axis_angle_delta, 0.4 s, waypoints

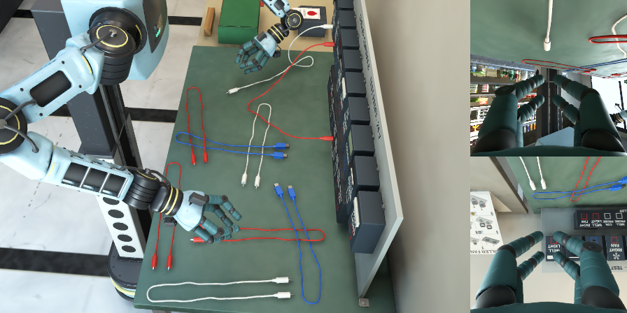R 332 -419 226, 85 0 -53, 0 100 0, 14, tips 19 -15 131, 19 15 131, -19 15 131, -19 -15 131. L 305 291 108, -70 -48 -53, 57 -82 1, 12, tips 19 14 131, 19 -14 131, -19 -15 131, -19 15 131. Base. Camera 395 -964 1112, -6 64 -76, 100 9 0

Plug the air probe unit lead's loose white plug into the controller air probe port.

right position: -0.1 0.0 0.0; rotation: -0.17 -0.96 0.21 0.1; gripper: 1.4; thumb: 0.0 -0.1 0.0; index: 0.0 0.1 0.1; middle: 0.0 0.1 0.1; ring: 0.0 -0.1 0.0
left position: -1.4 -0.9 -1.5; rotation: 0.02 0.05 -1.00 1.0; gripper: 1.2; thumb: 0.0 0.0 0.0; index: 0.0 -0.1 0.0; ring: 0.0 0.0 0.0
